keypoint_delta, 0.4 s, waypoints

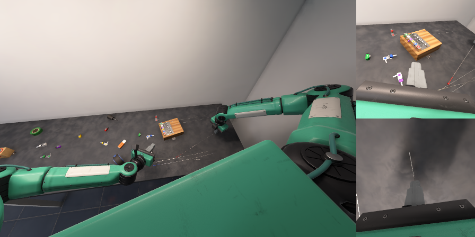R 268 715 448, 7 100 3, 52 -1 -85, 0. L -147 639 302, 31 47 83, 93 0 -36, 0. Base. Head -22 51. Camera 754, 0 78 62, 100 0 0

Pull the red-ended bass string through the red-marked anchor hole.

R494481503500500500500500500 L500500500499501500499501500 B500500500
